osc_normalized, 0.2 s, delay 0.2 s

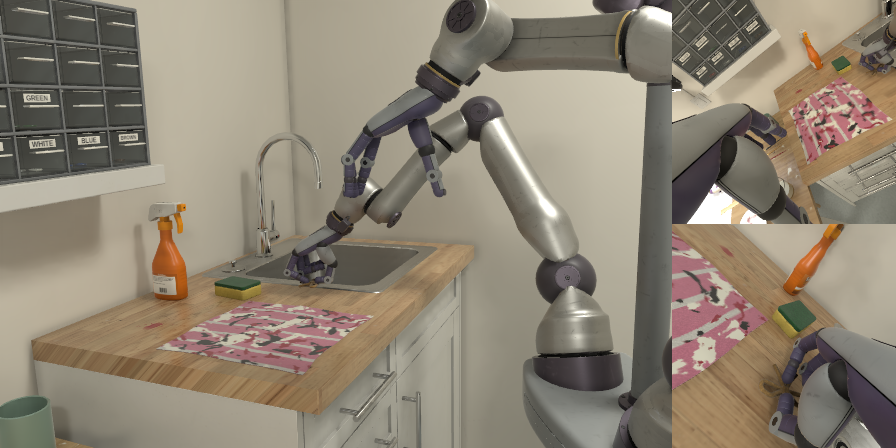R 512 -442 17, 0 1 -100, 94 -35 0, 0, tips 17 37 112, 24 64 113, 6 32 83, -11 28 73. L 392 19 297, 0 0 -100, -91 41 0, 106, tips 17 12 136, 28 -115 137, 5 -116 138, -18 -116 134. Camera 548 924 411, -7 -98 -18, -100 8 -4

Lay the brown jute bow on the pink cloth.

[0.182, 0.221, 0.025, 0.000, 0.000, 0.000, 0.99, 0.000, 0.000, 0.000, 0.000, 0.000, 0.000, 0.000, 0.000, 0.000, 0.000, 0.000, 0.000, 0.000, 0.000, 0.000, 0.000, 0.000, 0.000, -1.00, 0.000, 0.000, 0.000, 0.000, 0.000, 0.000, 0.000, 0.000, 0.000, 0.000, 0.000, 0.000]
